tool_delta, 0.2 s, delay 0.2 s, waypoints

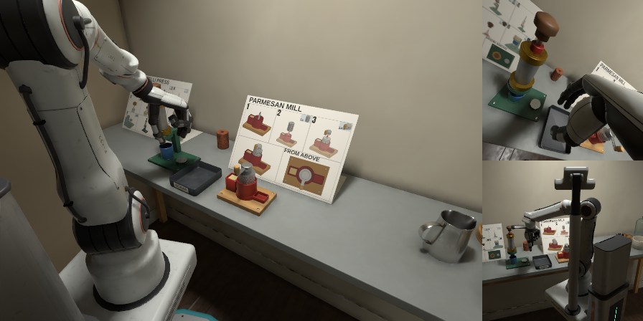R -252 392 845, 1 100 -2, 70 1 72, 56, tips 21 27 176, 34 105 178, 9 105 178, -14 57 94, -30 55 85. Base. Camera 1388, -1 51 86, 100 1 0

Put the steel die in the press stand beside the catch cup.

done
